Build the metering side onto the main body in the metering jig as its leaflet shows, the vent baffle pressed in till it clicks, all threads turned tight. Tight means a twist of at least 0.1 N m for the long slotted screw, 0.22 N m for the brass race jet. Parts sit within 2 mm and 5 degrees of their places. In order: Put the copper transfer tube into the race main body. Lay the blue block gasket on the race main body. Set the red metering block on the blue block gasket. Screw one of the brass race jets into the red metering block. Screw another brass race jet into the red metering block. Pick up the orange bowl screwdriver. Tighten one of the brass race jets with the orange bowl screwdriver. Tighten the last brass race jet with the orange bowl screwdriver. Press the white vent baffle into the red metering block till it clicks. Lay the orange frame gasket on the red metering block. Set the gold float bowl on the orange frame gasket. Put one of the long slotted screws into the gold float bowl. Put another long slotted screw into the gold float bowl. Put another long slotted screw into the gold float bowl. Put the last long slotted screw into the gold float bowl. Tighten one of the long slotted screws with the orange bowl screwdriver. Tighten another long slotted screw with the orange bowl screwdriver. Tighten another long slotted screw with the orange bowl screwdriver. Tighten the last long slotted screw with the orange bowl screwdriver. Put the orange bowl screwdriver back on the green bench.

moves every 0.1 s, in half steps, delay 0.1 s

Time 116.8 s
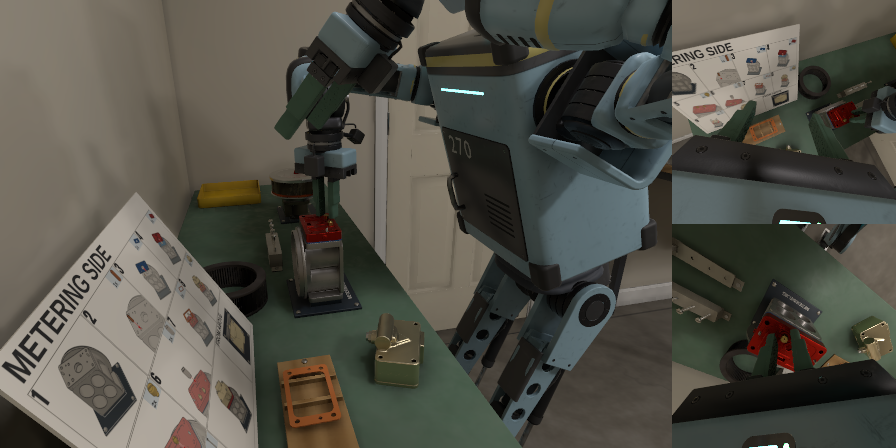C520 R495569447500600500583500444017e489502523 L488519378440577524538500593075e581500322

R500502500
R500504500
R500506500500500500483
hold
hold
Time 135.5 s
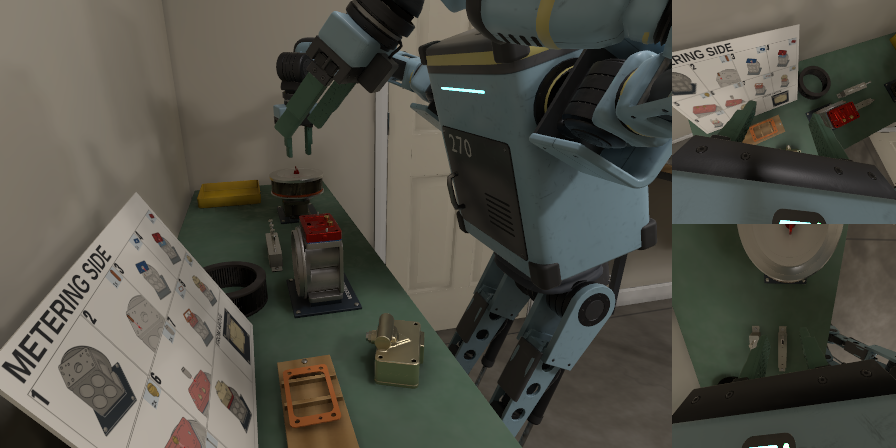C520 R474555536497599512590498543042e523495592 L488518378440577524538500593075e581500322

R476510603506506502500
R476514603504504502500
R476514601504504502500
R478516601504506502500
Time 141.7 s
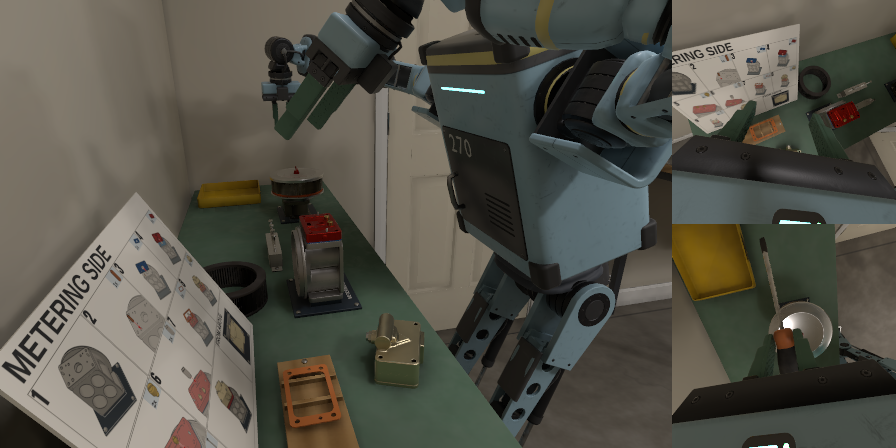C520 R460540576496599511598501522026e532502599 L488519378440577524538500593075e581500322

R518456399494500498500e475470476
R520464399494500498500e473472476
R518464399494500498500e470470472
R518464397494500498500e468468468
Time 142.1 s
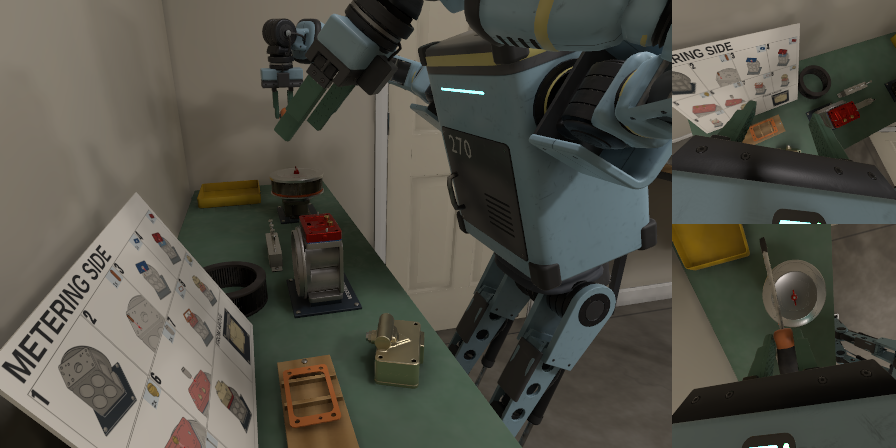C520 R464531554497600508598501522026e526496594 L488518378440577524538500593075e581500322

R519468395494502498500e468464464
R519472395494502500500
R519474395494500500500
R521478395492500498500
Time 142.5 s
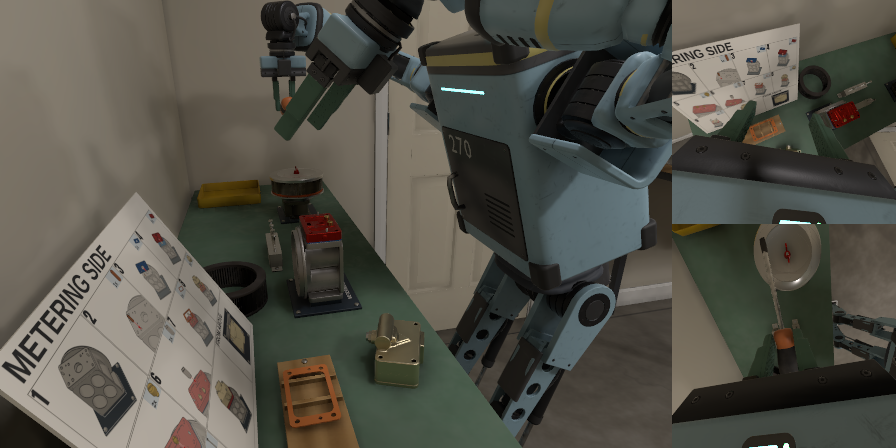C520 R468525531498600504598501521026e519489586 L488519378440577524538500593075e581500322

R521482395492500498500
R521484395494500500500
R519486393494500500500e470466442
R521488395494500498500e472466438
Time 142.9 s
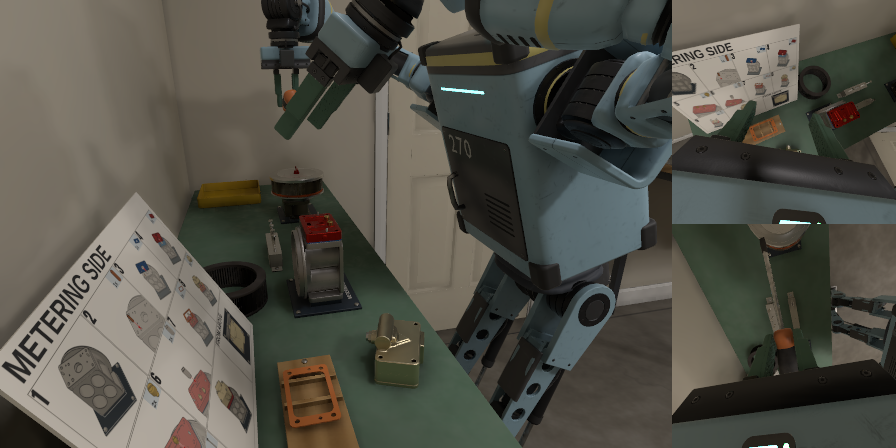C520 R472522508499600500598501521026e511482574 L488519378440577524538500593075e581500322

R521490395494500498500 L501498510508498495483
R519494393494502500500 L504492526525498482500
R519496393492502500500 L507486545542496469500
R521502393492500498500 L508484561557494459500
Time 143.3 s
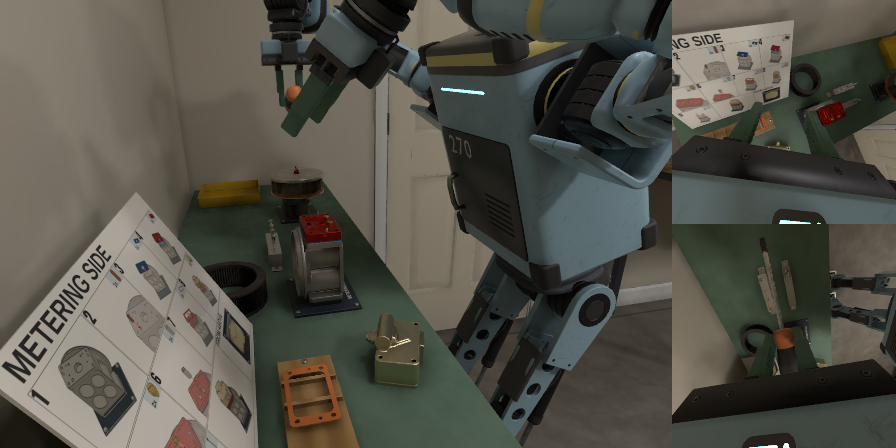C520 R477520485500600496598501520026e504477559 L489517383450579536534479592058e577499323

R519506393492500498500 L508478571563492454500
R521506393492500500500 L510474573565492452500
R521510395492500500500e485490423 L510472573565492454500e472504506
R521516395492502498500e489494423 L508476573563492456500e476508506
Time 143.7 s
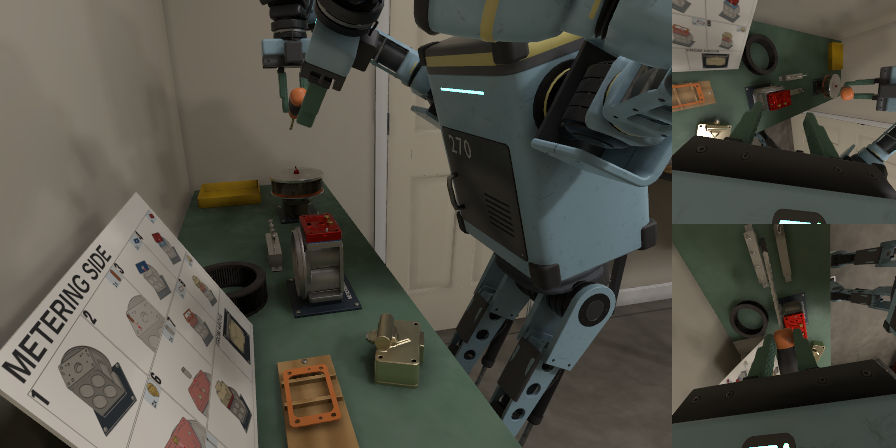C520 R481522462502600490598500520026e500475542 L491512399473567569512431571058e570499325

R518520403490502497500 L502482568553494461500
R515522417490500499500 L498494558540496472500
R510518436492500500500 L497504550523498483500
R509512458 L495512544510500495500
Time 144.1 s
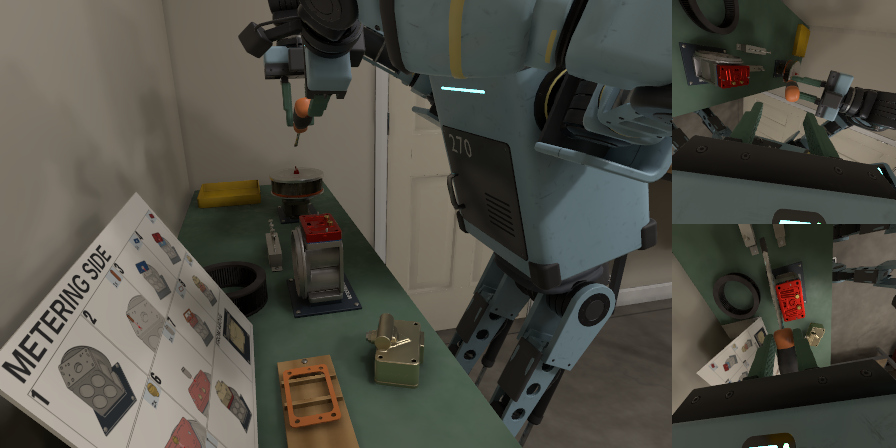C520 R485527443503599484598500519026e497476528 L491510411483548586491412548058e565502326

R505506478 L496514534
R500502492498500500500 L497512522500500500500
L497508512
hold
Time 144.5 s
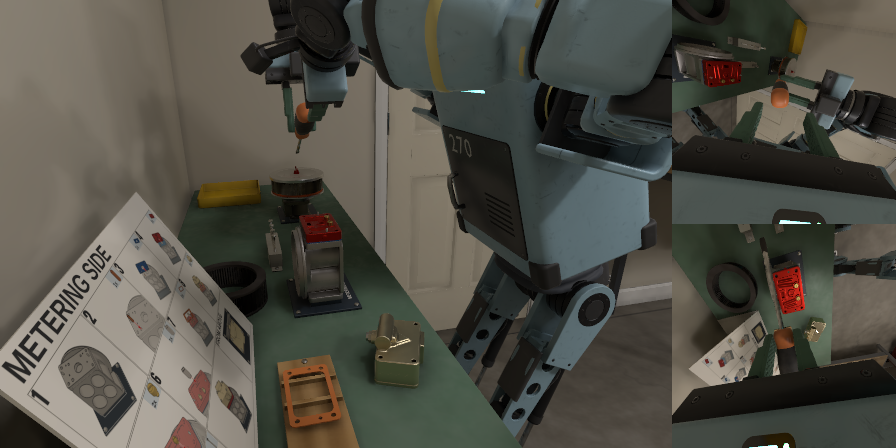C520 R485527440503599483598500519026e497477526 L490512417484547587491412546058e562502327

hold
hold
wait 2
L495506512
L493516522
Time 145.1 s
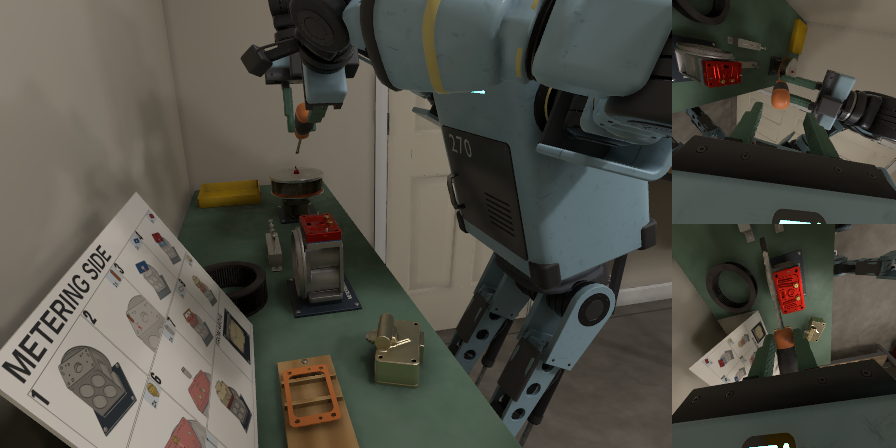C520 R485527440503599483598500519026e497477526 L490513418484547587491412546058e561502328

L490524533
L488528539
L487530541
L488530539502498500500e477496513
